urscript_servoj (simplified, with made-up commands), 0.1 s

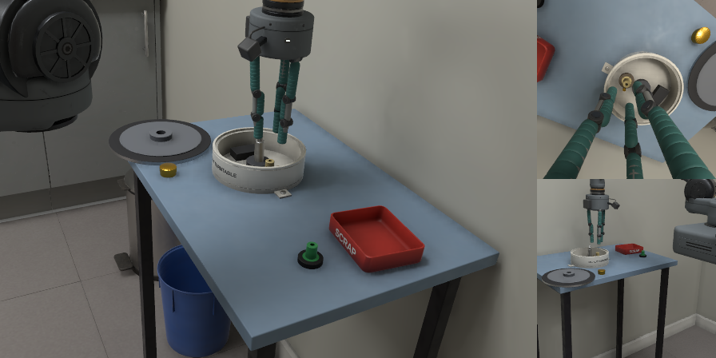R joints 14 -41 46 82 -16 61 -61, 600 159 100, 0 0 -100, -95 31 0, 34. Torso joints 758. Camera 161 -579 477, 45 75 -48, 88 -48 7
servoj([0.2478, -0.7194, 0.7949, 1.4394, -0.2879, 1.0599, -1.0649])
rq_move(188)
set_torso([0.758])

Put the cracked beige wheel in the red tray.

servoj([0.2524, -0.7251, 0.8261, 1.4453, -0.2745, 1.0159, -1.0503])
rq_move(204)
